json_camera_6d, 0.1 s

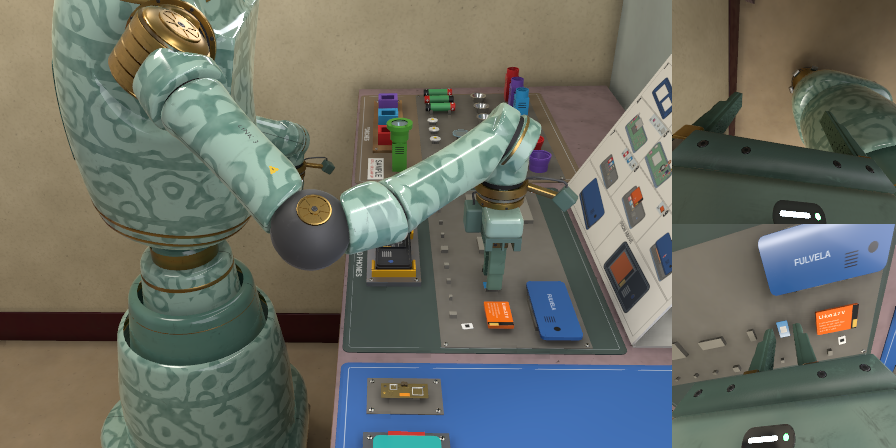R 223 71 1043, 3 86 50, -5 50 -86, 26. L -97 -4 1701, 3 86 51, -3 51 -86, 110. Base. Camera 1433, -4 -86 -51
{"right": {"position": [0.223, 0.071, 1.043], "rotation": [0.998, 0.000, -0.058, -0.049, 0.505, -0.862], "gripper": 0.026}, "left": {"position": [-0.097, -0.004, 1.701], "rotation": [0.999, -0.009, -0.044, -0.034, 0.507, -0.861], "gripper": 0.110}, "base": [0.000, 0.000, 0.000]}

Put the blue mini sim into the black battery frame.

{"right": {"position": [0.223, 0.075, 1.045], "rotation": [0.998, 0.000, -0.058, -0.050, 0.505, -0.862], "gripper": 0.026}, "left": {"position": [-0.097, -0.004, 1.701], "rotation": [0.999, -0.009, -0.044, -0.034, 0.507, -0.861], "gripper": 0.110}, "base": [0.000, 0.000, 0.000]}
